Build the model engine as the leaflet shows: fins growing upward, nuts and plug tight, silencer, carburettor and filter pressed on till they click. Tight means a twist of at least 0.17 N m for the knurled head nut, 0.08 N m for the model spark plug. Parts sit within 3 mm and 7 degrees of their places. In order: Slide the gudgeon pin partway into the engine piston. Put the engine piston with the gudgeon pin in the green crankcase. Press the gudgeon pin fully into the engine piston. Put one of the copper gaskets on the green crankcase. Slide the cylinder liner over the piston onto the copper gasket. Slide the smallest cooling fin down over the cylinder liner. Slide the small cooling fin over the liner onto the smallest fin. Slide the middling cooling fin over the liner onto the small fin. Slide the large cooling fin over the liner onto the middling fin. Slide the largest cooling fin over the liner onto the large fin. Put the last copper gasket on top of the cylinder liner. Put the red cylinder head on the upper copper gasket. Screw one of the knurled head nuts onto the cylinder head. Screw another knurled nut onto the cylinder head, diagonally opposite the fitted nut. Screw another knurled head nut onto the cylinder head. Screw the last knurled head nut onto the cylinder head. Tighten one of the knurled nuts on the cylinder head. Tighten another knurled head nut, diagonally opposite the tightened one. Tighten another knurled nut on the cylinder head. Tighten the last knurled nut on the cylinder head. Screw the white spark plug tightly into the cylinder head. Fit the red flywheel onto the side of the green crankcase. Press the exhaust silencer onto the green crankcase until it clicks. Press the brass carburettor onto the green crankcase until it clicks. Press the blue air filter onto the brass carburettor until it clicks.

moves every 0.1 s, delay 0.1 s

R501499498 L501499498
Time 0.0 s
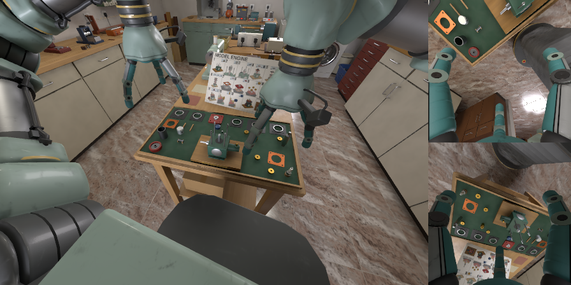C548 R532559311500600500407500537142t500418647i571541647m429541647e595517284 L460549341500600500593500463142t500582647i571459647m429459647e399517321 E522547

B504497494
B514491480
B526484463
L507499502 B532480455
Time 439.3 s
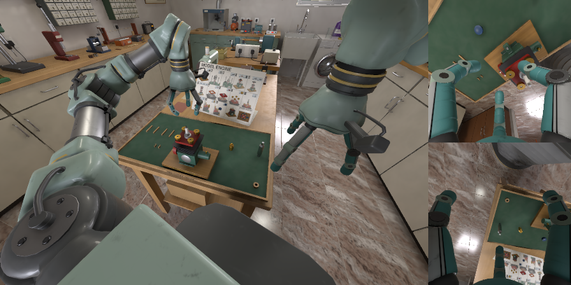C545 R548560302499600500416500555142t500418647i571541647m429541647e602517264 L471575373500600500588500452068t500542647i537478646m464479646e412545342 E533544

hold
hold
hold
hold
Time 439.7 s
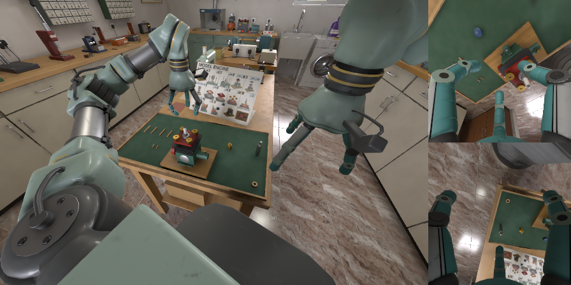C545 R548559302500600500416500555142t500418647i571541647m429541647e604517262 L471575373501600500588499452068t500542647i537478646m464479646e415545342 E533544

hold
hold
hold
L501499498t500499500
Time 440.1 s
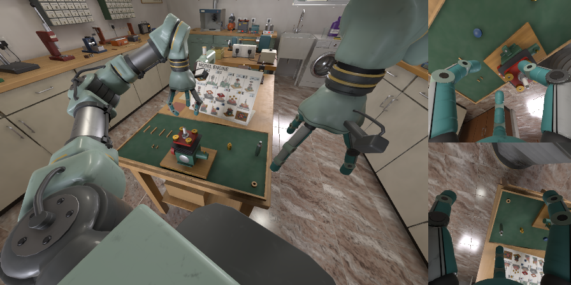C545 R548560302500600500416500555142t500418647i571541647m429541647e604517262 L471575373500600500588500452068t500542647i537478646m464479646e415545342 E533544

L509501497500497500500t500490500i492505500m508505500
R501499498 L519504495500493500500t500487500i490506500m510506500e515500507
L534508493500488500500t500487500i490506500m510506500e522501510
L545512491500484500500t500487500i490506500m510506500e531500513
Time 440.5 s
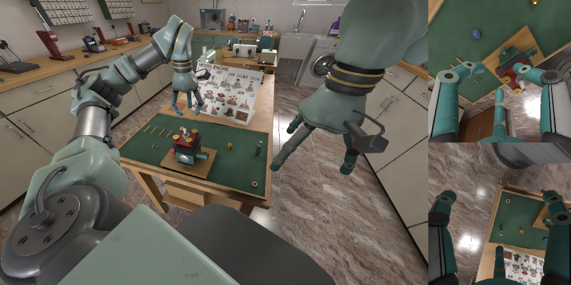C545 R548559302500600500416500555142t500418647i571541647m429541647e604517262 L475576372500600500590500456050t500532647i529483647m471483647e417545343 E533544

L555515490500481500500t500492500i490506500m510506500e539501515
L559517489500479500500t500494500i491505500m506504500e545499515
L561518488500479500500t500496500i495503500m505503500e548501514
L562517488500478500500t500497499i498501499m502501499e550503512
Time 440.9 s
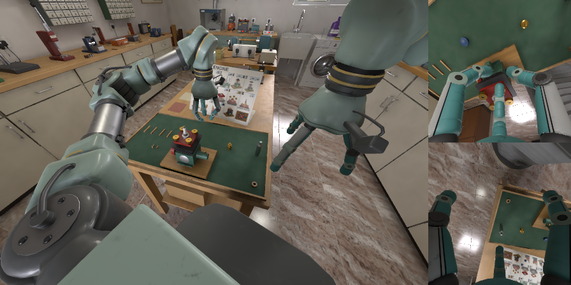C545 R548560302500600500416500555142t500418647i571541647m429541647e604517262 L492581370500600500597500476027t500521647i519489647m481489647e427545347 E533544

L562517488501478500500t500494497i494503497m507504497e554510511
L562518488501478500500t500500499i499501500m501501500e558514509
L562517488501478499500t500501501m500500501e558511506
L562518488500478499500
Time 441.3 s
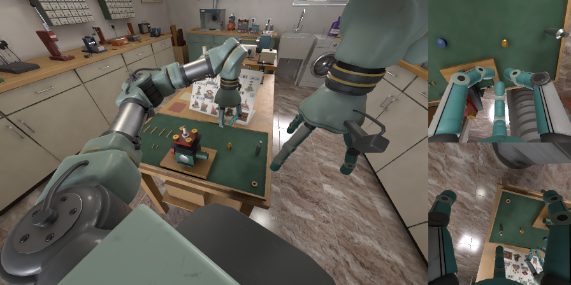C545 R548559302500600500416500555142t500418647i571541647m429541647e604517262 L515589366499600500600501505020t500518646i516491646m484491646e449548352 E533544

L562518488500477499500t500501501
L561518488500478500500
L558517489501479500500
L553515489501481500500e552507492
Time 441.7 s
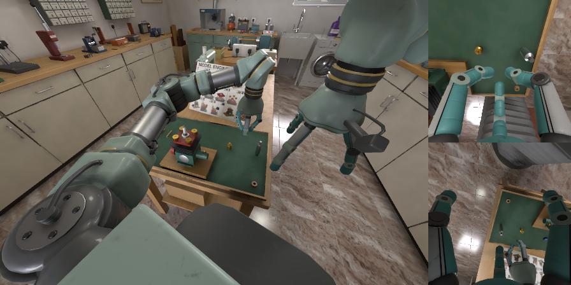C545 R548559302500600500416500555142t500418647i571541647m429541647e603517262 L536595362499600500595501530021t500519647i516491646m484491647e469551351 E533544

L542511491501485499500
L530508493500489499500
L517504496
hold
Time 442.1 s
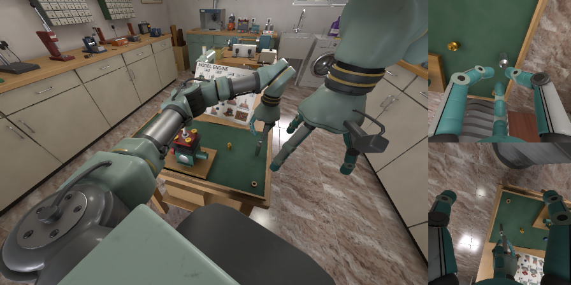C545 R548559302500600500416500555142t500418647i571541647m429541647e603517263 L547598360500600500590500543021t500519647i516491646m484491647e478553349 E533544

hold
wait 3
L499499499
L498499499
hold
